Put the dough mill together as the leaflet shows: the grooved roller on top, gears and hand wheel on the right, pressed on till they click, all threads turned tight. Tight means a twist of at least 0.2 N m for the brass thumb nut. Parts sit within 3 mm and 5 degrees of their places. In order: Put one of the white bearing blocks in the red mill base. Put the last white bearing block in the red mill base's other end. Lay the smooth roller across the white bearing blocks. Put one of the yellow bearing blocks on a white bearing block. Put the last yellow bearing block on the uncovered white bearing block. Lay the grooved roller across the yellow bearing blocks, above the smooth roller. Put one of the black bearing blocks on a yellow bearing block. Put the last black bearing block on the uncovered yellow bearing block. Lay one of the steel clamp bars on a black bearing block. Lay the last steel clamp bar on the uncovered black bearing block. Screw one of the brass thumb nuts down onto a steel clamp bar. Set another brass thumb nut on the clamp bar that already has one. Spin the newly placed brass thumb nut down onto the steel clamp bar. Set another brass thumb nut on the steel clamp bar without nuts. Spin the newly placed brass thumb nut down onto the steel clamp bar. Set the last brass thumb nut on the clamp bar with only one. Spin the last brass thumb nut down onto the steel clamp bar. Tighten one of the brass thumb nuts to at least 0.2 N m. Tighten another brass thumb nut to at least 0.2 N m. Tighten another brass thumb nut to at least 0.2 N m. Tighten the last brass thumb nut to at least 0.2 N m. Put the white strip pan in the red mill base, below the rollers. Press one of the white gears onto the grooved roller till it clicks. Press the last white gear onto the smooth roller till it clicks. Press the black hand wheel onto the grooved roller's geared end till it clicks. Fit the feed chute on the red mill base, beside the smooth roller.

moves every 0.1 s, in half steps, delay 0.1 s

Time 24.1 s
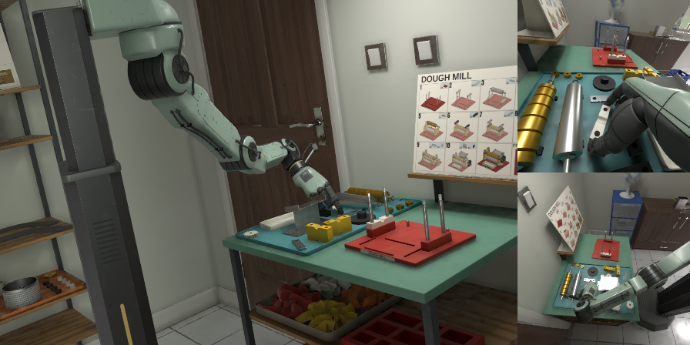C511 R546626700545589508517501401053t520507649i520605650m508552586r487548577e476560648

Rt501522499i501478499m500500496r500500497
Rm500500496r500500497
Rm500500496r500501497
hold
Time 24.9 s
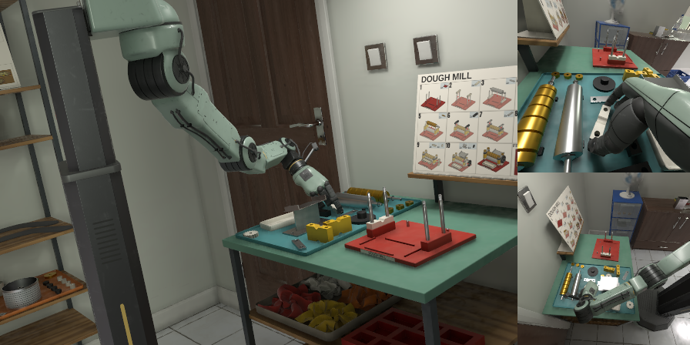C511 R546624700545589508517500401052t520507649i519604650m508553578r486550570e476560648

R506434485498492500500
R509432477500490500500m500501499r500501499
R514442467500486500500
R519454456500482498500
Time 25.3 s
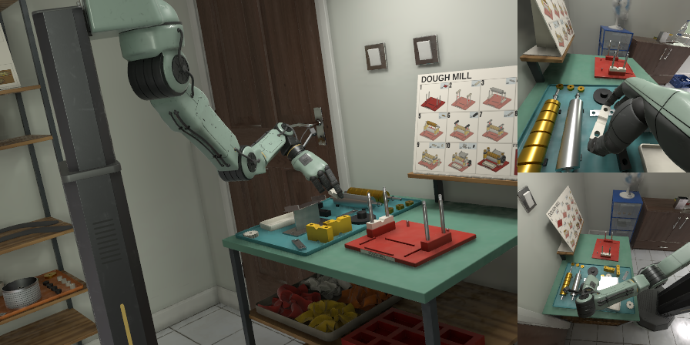C511 R548608695543589512525500403053t520507649i519604650m508554576r486551568e474569640

R522464450500480498500
R525468442498476498500
R527476435498470500500
R530480427500468500500
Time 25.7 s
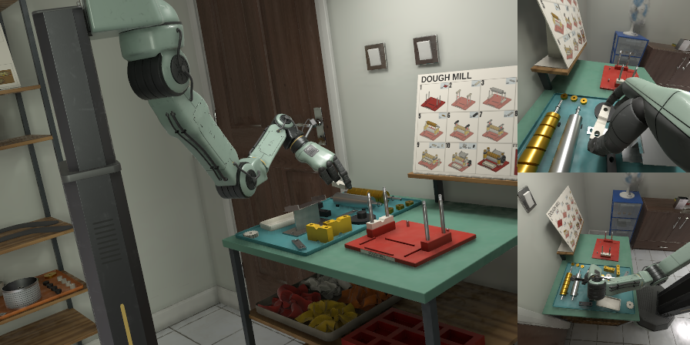C511 R553601683540589520543501410053t520507649i519604650m508554576r486551568e472579627

R535478417500466498500
R538478410500462498500
R539476404500458498500
R539474402500458498500
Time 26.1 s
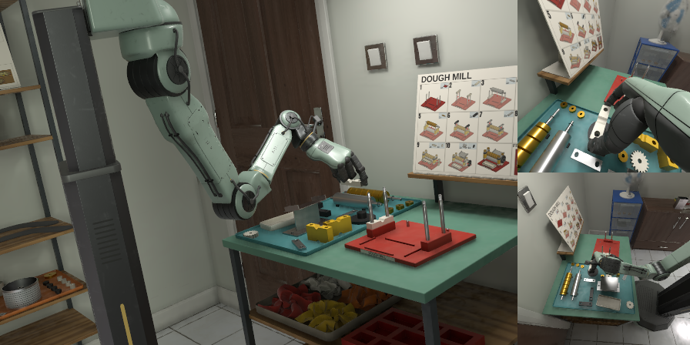C511 R561596664533589531568501426053t520507649i519604650m508554576r486551568e470588608

R539474404498458498500
R538476410498460498500
R538478414500462498500
R538478416500464498500
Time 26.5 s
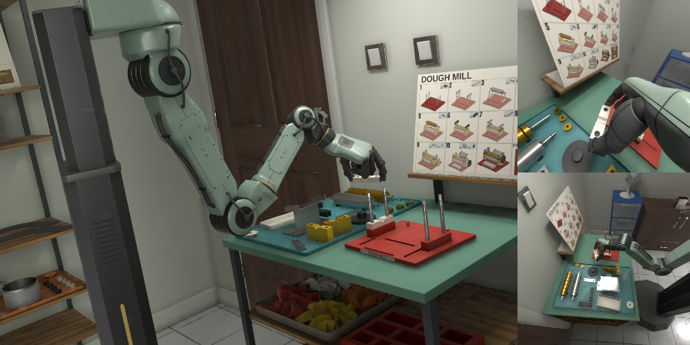C511 R569591644522589540587501451053t520507649i519604650m508554576r486551568e470592594

R535478417500464498500
R535478419500464500500
R535480419500464500500
R537480418500464500500
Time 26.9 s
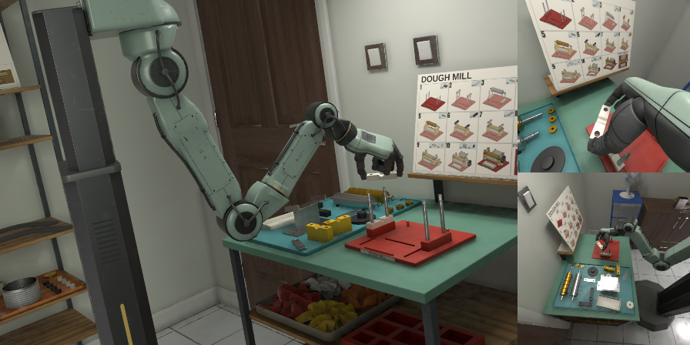C511 R575587629512589544597500474053t520507649i519604650m508554576r486551568e474592588

R538478416500462500500t500522499
R540474410500460500500
R541474406500458500500
R543474404500456500500
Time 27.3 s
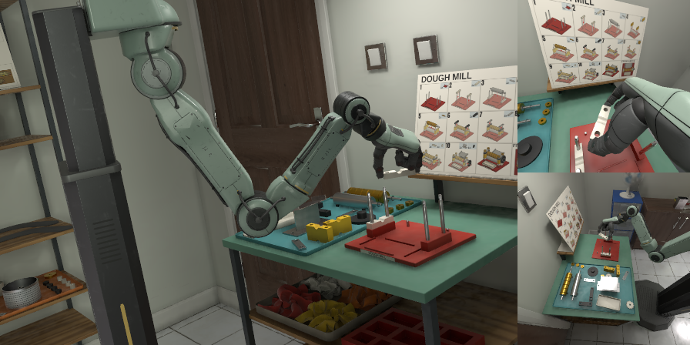C511 R583582610498589545600500504053t519507649i519604650m508554576r486551568e486588579

R543474406500456500500
R541476406500458498500
R540482410500460498500
R537498418500464500500
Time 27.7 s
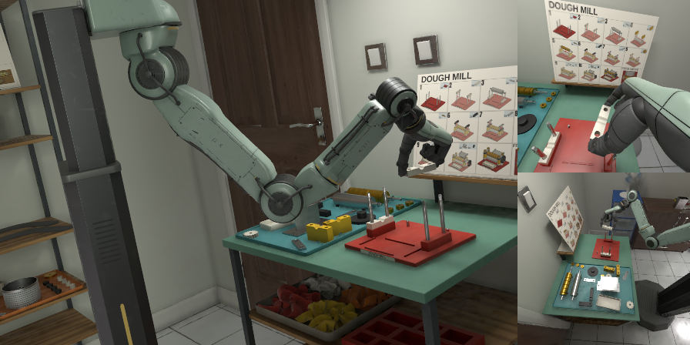C511 R593577586482589542592500540053t519507649i519604650m508554576r486551568e507574562

R530534433498470500500
R521558454498478500500
R508558479
R503542494
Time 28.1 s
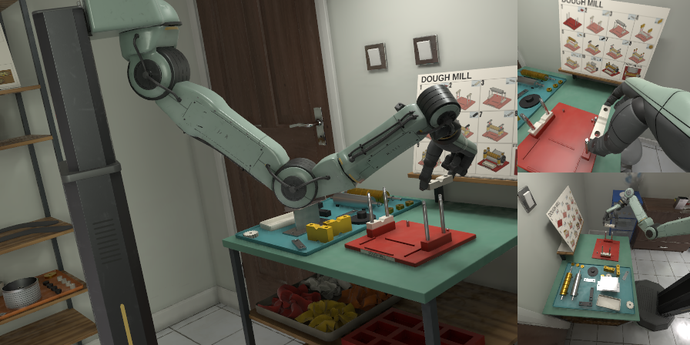C511 R598586576475589538583500555053t519507649i519604650m508554576r486551568e512568556

R498524500
hold
hold
hold
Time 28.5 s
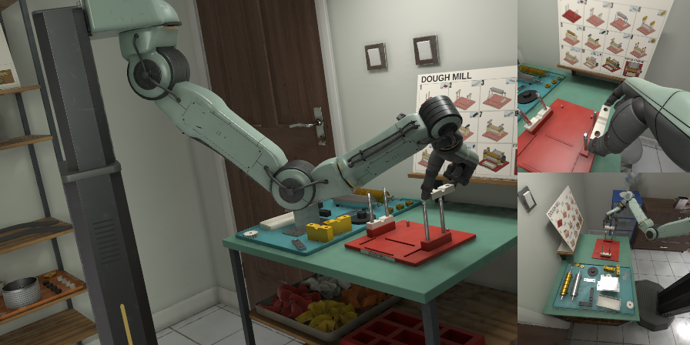C511 R597589575475589538584500555053t519507649i519604650m508554576r486551568e511569556

hold
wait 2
R488500517
R479502530500498500500
R481508528
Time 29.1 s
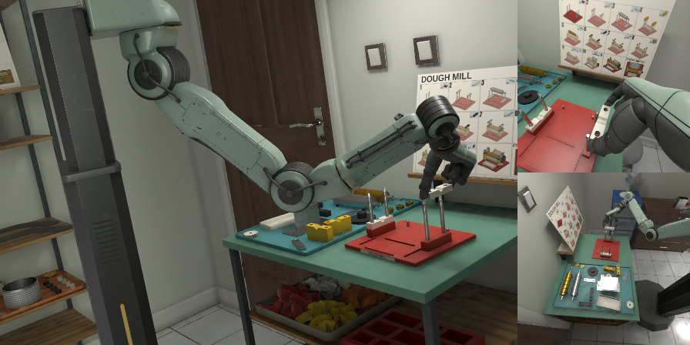C511 R595589579475589538584500555053t519507649i519604650m508554576r486551568e509571558

R490512517
R495518506
R500518500
R500518500
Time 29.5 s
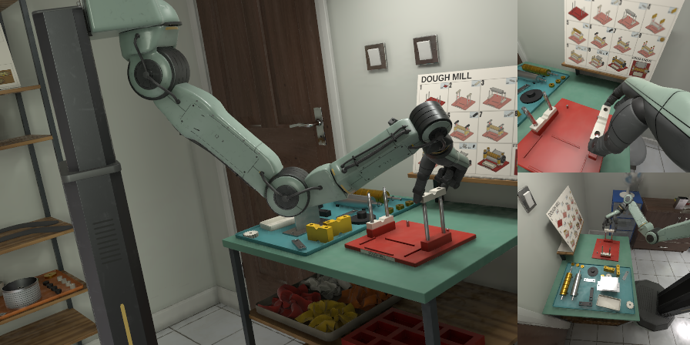C511 R594593581475589538583500555053t519507649i519604650m508554576r486551568e507573559

R500518500
R500516500
R500516500
hold
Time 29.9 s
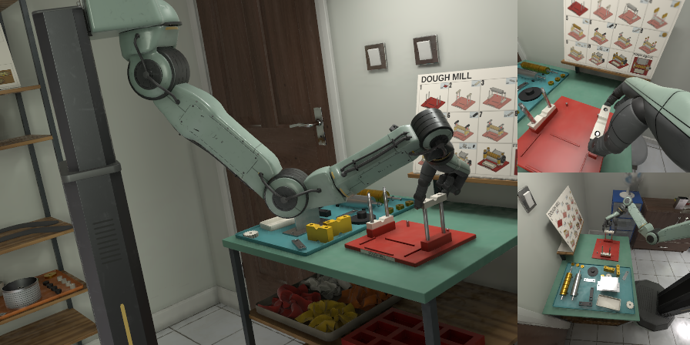C511 R594596581475589538583500555053t519507649i519604650m508554576r486551568e506574560

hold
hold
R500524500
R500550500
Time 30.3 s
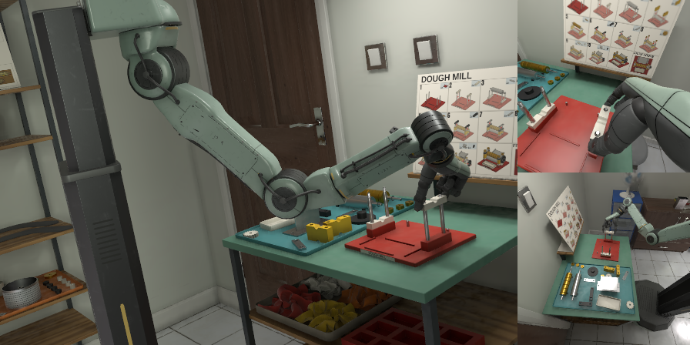C511 R594599581475589538583500555053t519507649i519604650m508554576r486551568e506574560

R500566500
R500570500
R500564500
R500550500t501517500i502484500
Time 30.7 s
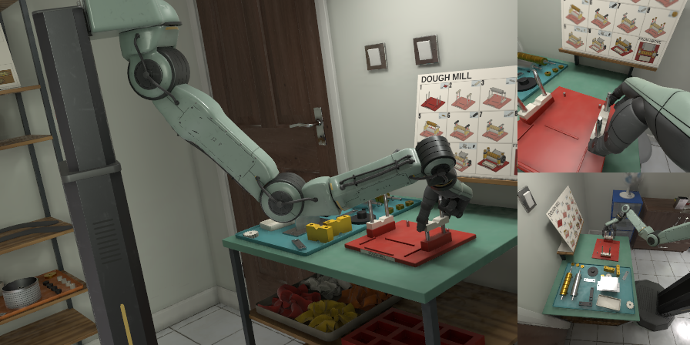C511 R594613581474589538583500555053t519507649i519604650m508554576r486551568e503576560

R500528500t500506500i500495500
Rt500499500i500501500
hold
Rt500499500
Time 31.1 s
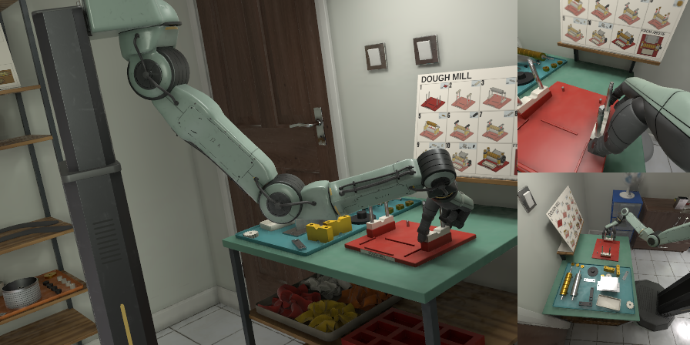C511 R594617581475589538583500555056t519506649i519606650m508554576r486551568e503577560

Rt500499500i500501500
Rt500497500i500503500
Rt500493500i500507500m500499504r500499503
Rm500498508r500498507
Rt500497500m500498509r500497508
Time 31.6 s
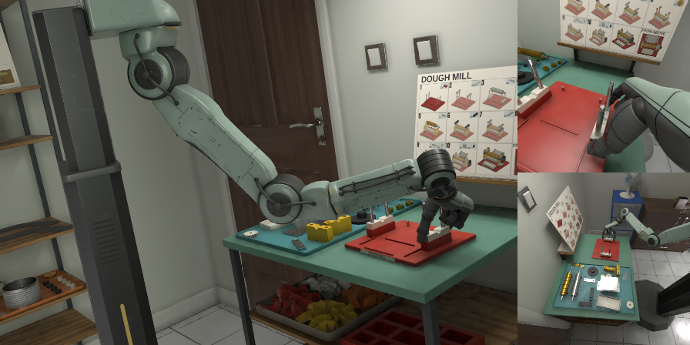C511 R594617581475589538583500555061t519502649i519610650m508554577r486551568e503577561

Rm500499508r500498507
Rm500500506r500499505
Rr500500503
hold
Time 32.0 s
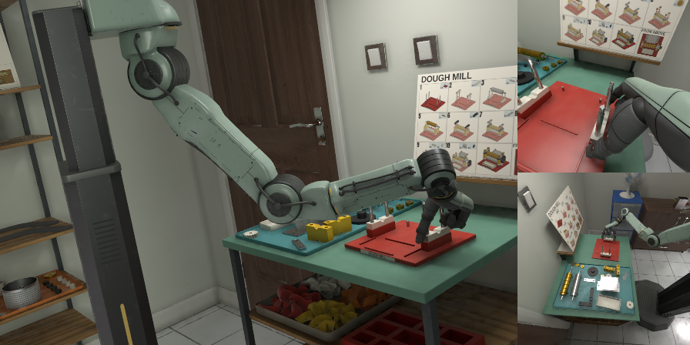C511 R594617581475589538583500555065t519499649i519613650m508552588r487548578e503577561

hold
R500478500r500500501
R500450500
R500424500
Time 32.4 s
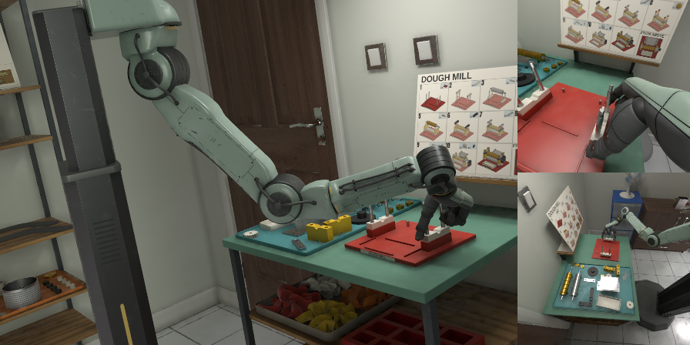C511 R594612581475589538583500555065t519499649i519613650m508552589r487548580e503576560

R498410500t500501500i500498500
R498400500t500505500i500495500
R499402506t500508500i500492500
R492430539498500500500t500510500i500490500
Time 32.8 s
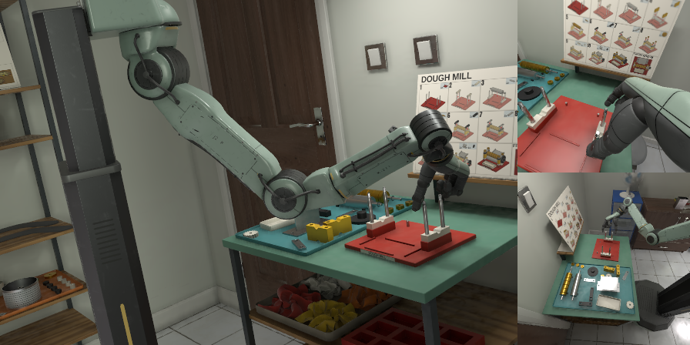C511 R594593581476589537584500555060t519502649i519610650m508552589r487548580e506574560

R480464574494498495500t500510500i500489500
R473490598493498493500t500510500i500489500
R472502604493498493500t500509500i500495500
R472508604495498491500t500502500i500496500
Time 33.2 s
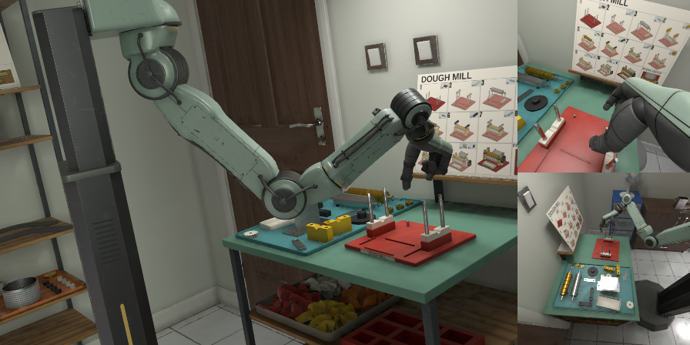C511 R589587600480592532583499556039t519516649i519596650m508552589r487548580e503578569

R473508602495498491500t500502500
R473506602493498491500i501496500
R472506604493498491500t501509499i501490499m500500498r500500497
R470508603493500491500t500502500i500501500m500500501r500501500
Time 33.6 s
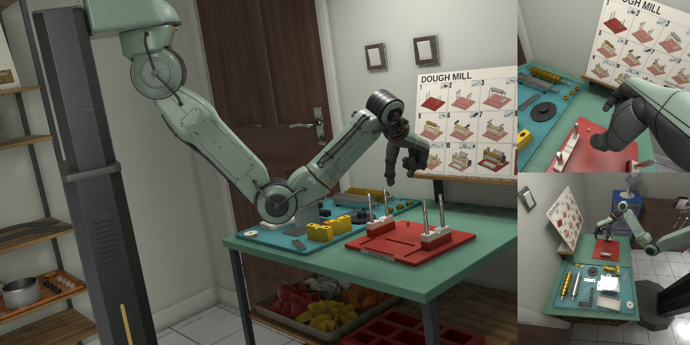C511 R583588622486595527582496557033t519519649i520590650m508552589r487548579e496582580

R471506601493500491500i499503500m500500501r500500501
R473506602495498491500t500497500
R473506602495498491500
R473506602493498491500i500501500
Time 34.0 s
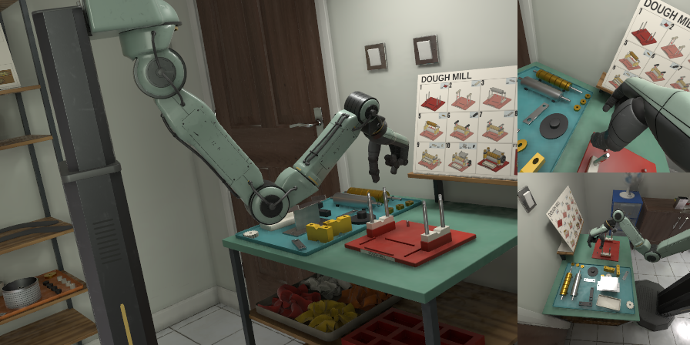C511 R577590645492597522582494558035t519519649i519593650m508552590r487548580e491584590

R472506604493500491500
R472506604493500489500
R471508601493498489500
R471508601495498491500
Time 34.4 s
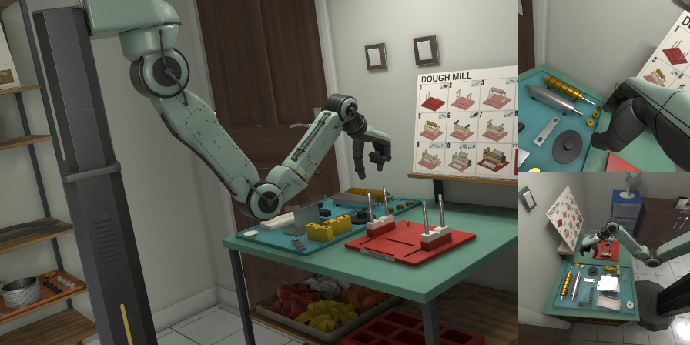C511 R571591667499599516581492559035t519519648i519594650m508552590r487548580e487584601

R473506602495498491500
R473506602493498489500
R471510599493500489500
R473526596495500491500
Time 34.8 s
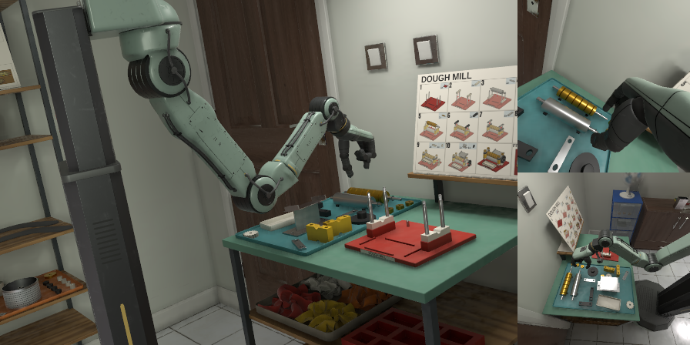C511 R565593689505599510579490560035t519519648i519594650m508552590r487548580e484582612

R476544586497498492500
R483568561497498494500
R492580535498500496500
R496572514
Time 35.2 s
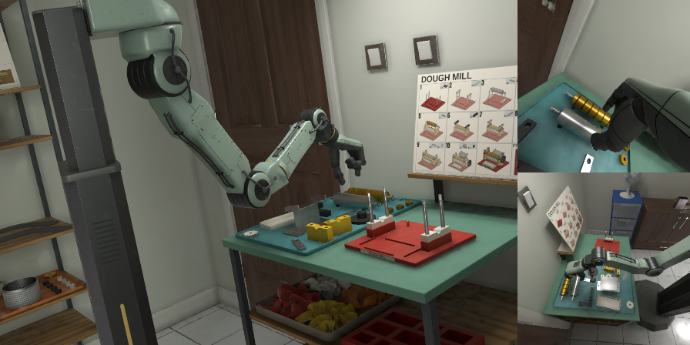C511 R561607703509599507579488561035t519519648i519594650m508552590r487548580e480581617

R498554502
R500530496
hold
hold
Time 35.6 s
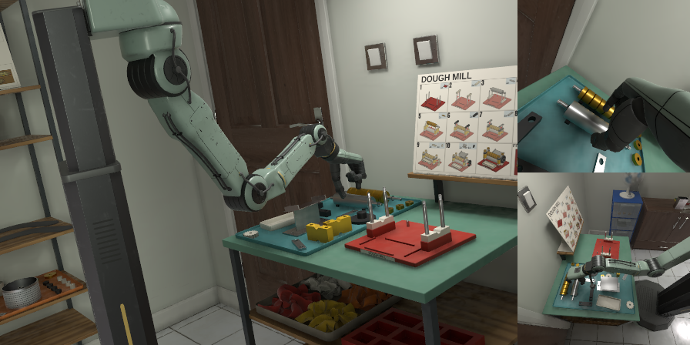C511 R561614704510599508578488561035t519519648i519594650m508552590r487548580e479582615

hold
hold
R504522500
R506542501
R506548501
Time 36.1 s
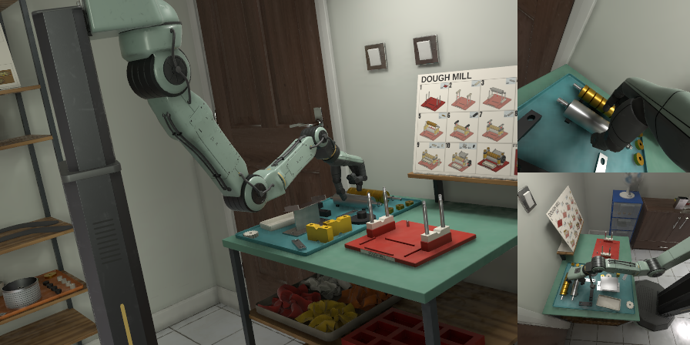C511 R562619704509599507579488561035t519519648i519594650m508552590r487548580e479583615

R504542500t500502500i500498500
R502524500t500505500i500495500
R504506502
Rt500501500i500499500
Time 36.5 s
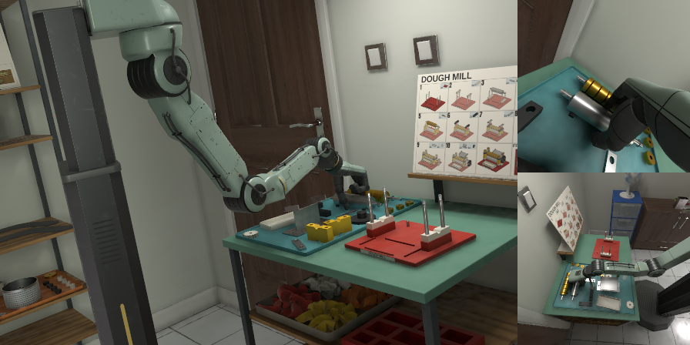C511 R563624704510599508579488561030t519522648i519590650m508552590r487548580e479583615

Rt500507499i501493499m500500498r500500498
Rt500501500i500497500m500501500r500500499
Rt500503500i500496500m500500501
Rt500497501i500497501m500500501r500500501
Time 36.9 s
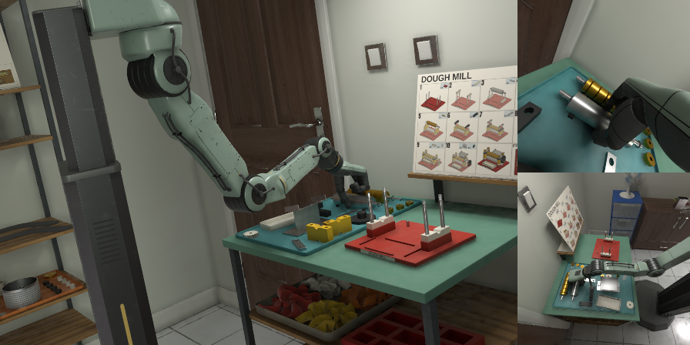C511 R563624704510599508579488561025t519525648i520587650m508552589r487548579e479583615

hold
Rt500501500i500499500
Rt501510498i501492498m500500498r500500498
Rt501518496i502485496m500500496r500500496
Rt502520496i503481495
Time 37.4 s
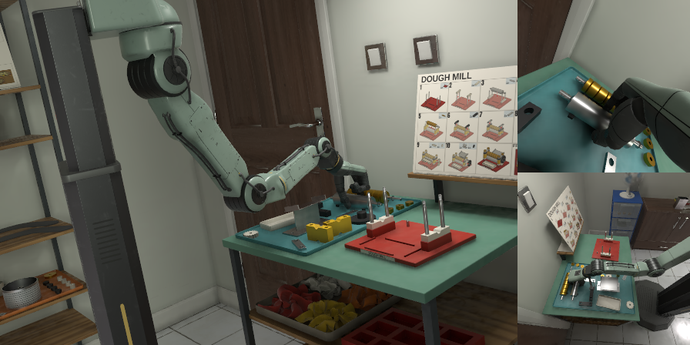C511 R563624704510599508579488561023t520526648i520585650m508552589r487548579e479583615

Rt501518496m500500496r500500496
Rt501519496i502481495m500500496r500500497
Rm500500496r500500497
Ri503481495m500500496r500501497
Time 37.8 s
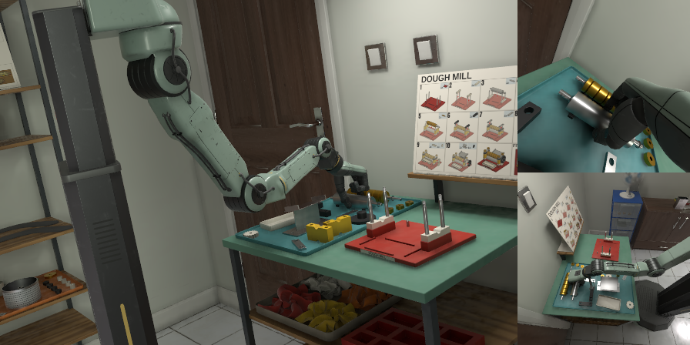C511 R563624704510599508579488561021t520528648i520584650m508552583r487548574e479583615

hold
R500496498m500500496r500501497
R501478490
R503460476m500501497r500501497
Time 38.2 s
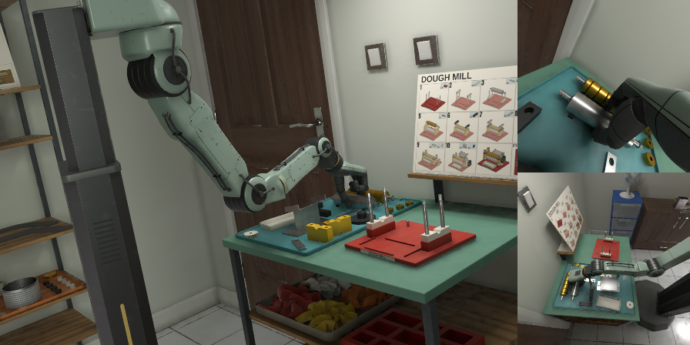C511 R563624704509599507579488561021t520528648i520584650m508552578r487550570e479583614

R510446449500502498500
R513444423500502500500
R516446407500502500500m500501499r500502499
R517452403500502500500
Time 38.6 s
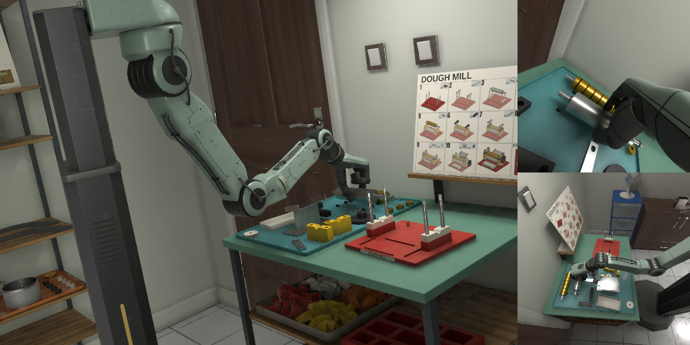C511 R564615694510599508579487560022t519528648i520584650m508553576r487550568e478585610

R517456403
R517454403500502502500
R517454401
R517454401498502500500
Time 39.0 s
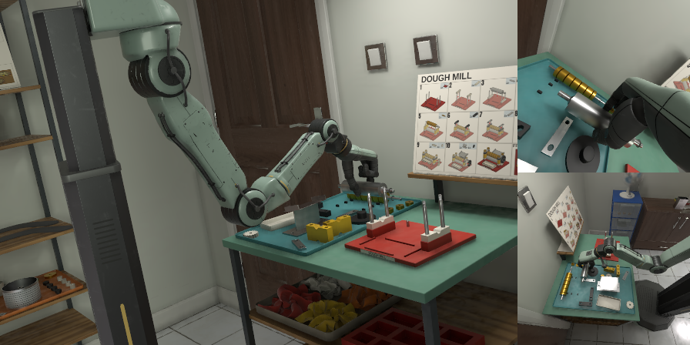C511 R569605670510599508580487559022t519528648i520584650m508554575r486552567e477589599

R517456401498502500500
R517454403
R517454403500502502500
R517454401500504502500
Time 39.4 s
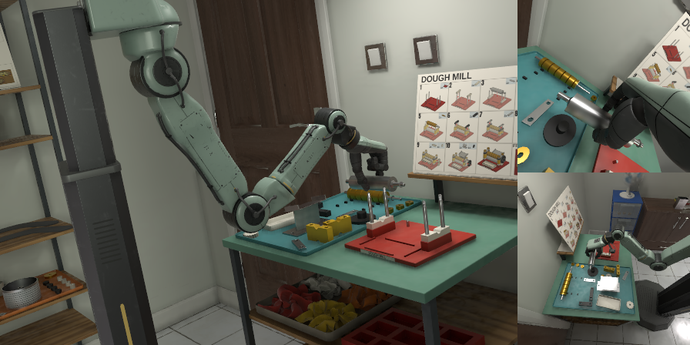C511 R572596649510599508581487558022t519527648i520584650m508554575r486552567e479589592

R519454401
R519454401498502500500
R517454401498502500500
R517460401t503520495
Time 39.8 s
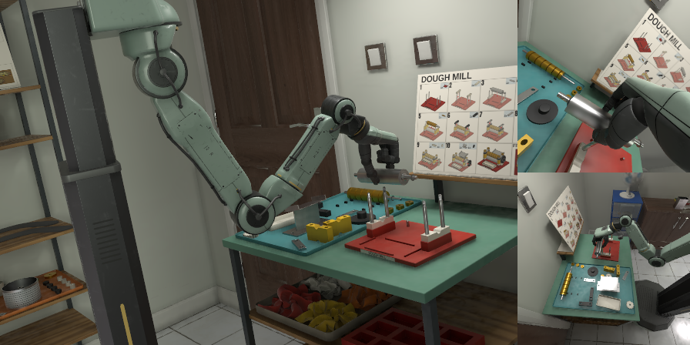C511 R576588630510599508582487556022t519527648i520584650m508554575r486552567e483589587

R517478399498502500500
R517502401498504500500
R513542423
R508574449
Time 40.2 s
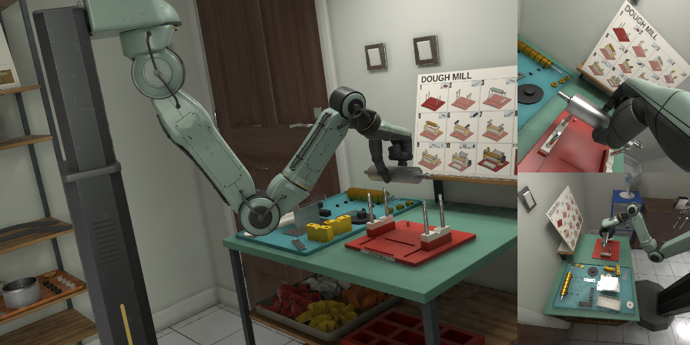C511 R580585606511599507583487555022t520527648i520584650m508554575r486552567e485588578

R505592474
R501592490
R498574498
R498550500
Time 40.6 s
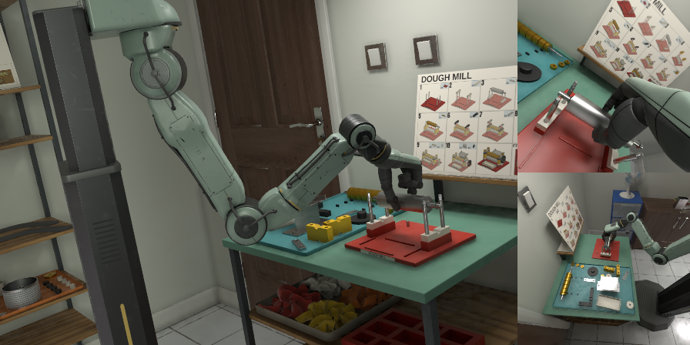C511 R581605601510599507583488555022t520527648i520584650m508554575r486552567e475592576

R500524500
hold
hold
hold
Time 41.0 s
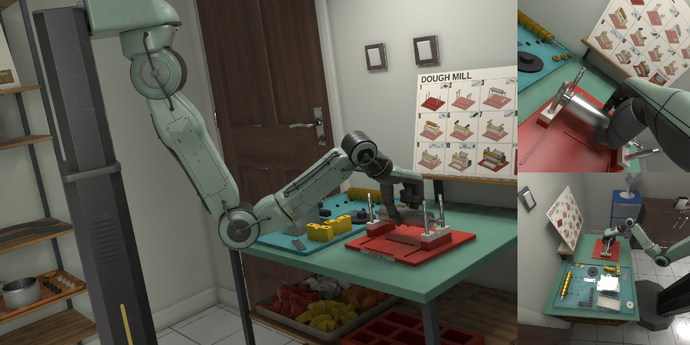C511 R581611601511599507583488555022t520527648i520584650m508554575r486552567e474593576

hold
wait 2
R498506500504500502500
R500516500506500505500
R500518500
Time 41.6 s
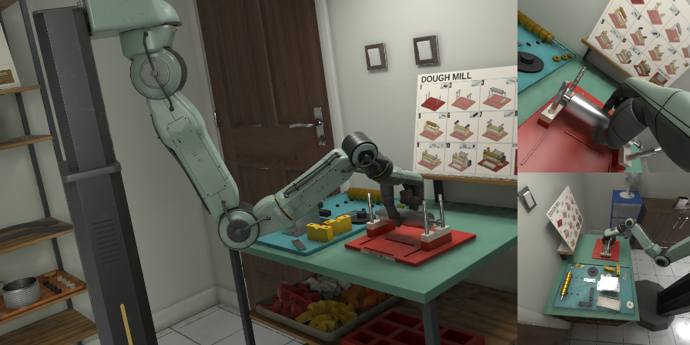C511 R581613601509599509583488555022t520527648i520584650m508554575r486552567e474593576

R500514500
R498512500
R500514500t501515497i502486497
Rt500505499i500495499
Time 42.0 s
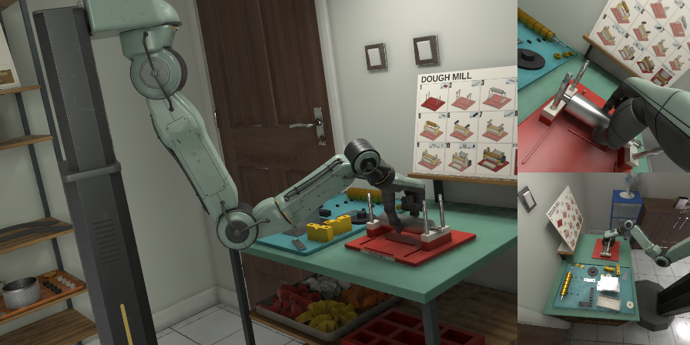C511 R581616601509599509583488555022t520527648i520584649m508554575r486552567e473593576

Rt500499500i500501500
hold
Rt500499500i500501500
R498502500i500501500
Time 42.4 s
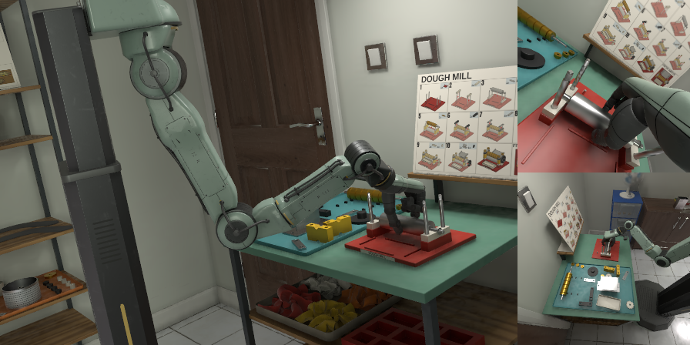C511 R581617601509599509583488554026t520525649i520585650m508554575r486552567e473593576

Rt500498500i500503500
Rt500493500i500507500m500499504r500498503
Ri500508500m500498508r500497507
Ri500505500m500498509r500497508
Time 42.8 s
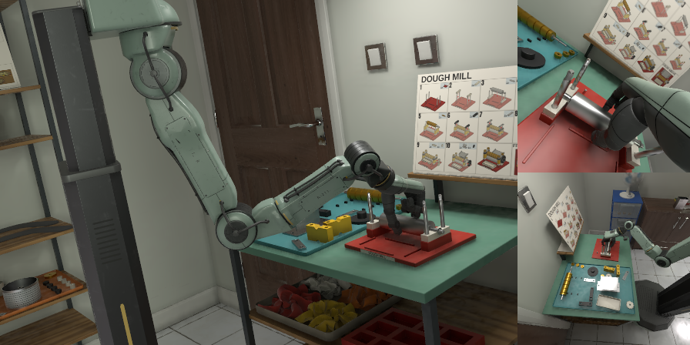C511 R581617601509599509583488554033t520520649i520592650m508553580r487550570e472593576

Ri499501500m500499508r500498507
Rm500500506r500499505
Rr500500504
Rt499500500
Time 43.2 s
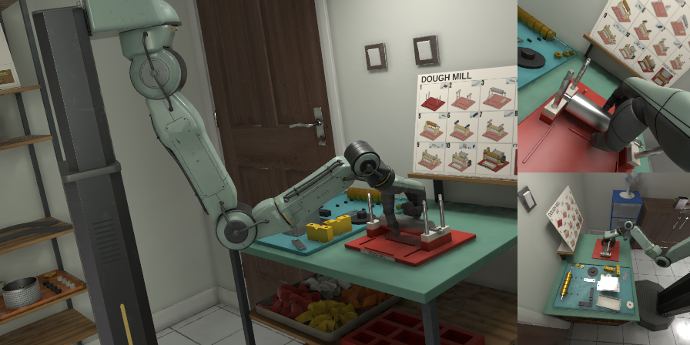C511 R581617601509599509583488554035t520518649i519593650m508552588r487548578e472593576

hold
Rm500500501
hold
R500496500
R500476500
R500452500
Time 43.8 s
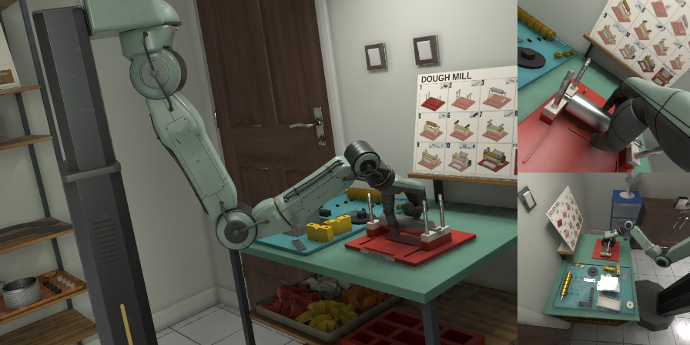C511 R581616601509599509583488554035t519518648i519593650m508552590r487548580e473593576

R500428500
R500410500i500501500
R498400502502502502500
R491398505502508502500t500498500i500502500
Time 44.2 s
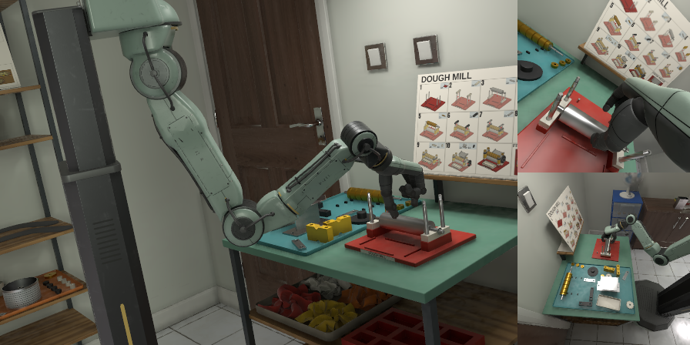C511 R580599601509599509583487554035t519518648i519594650m508552590r487548580e481590576

R472410517504522504500i500503500
R451426529507536509500i500502500
R433458539511548511500t500496500i500504500
R425492544513556509500t500498500i500501500
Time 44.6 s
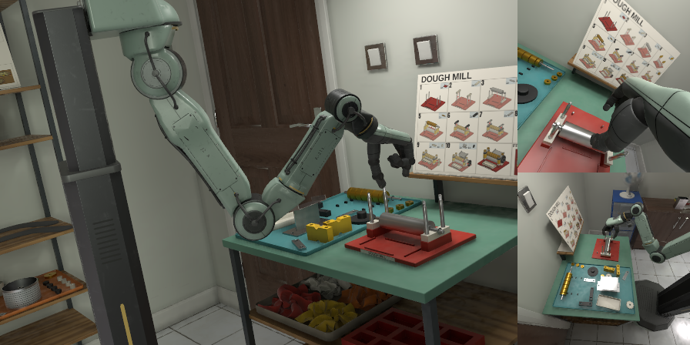C511 R575582604508599511591489540038t519517648i519596650m508552590r487548580e483589578

R420516547513558509500t500496500i500504500
R418528545513556508500t500499500i500501500
R421532543513556506500t500496500i500504500
R425532542513554506500t500499500i501500500
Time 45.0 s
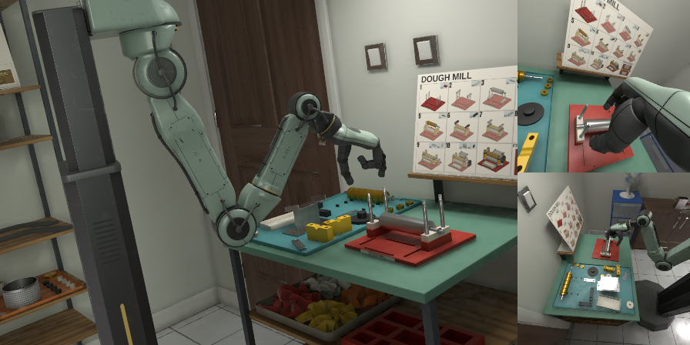C511 R555585615509598519599493491044t519513649i519599650m508552590r487548580e463595584

R429530540514550504500t500496500i500503500
R431530539512548501500t500494500i500506500
R432530537512548499500t500498500i500502500
R434532537512546499500t500497500i500503500
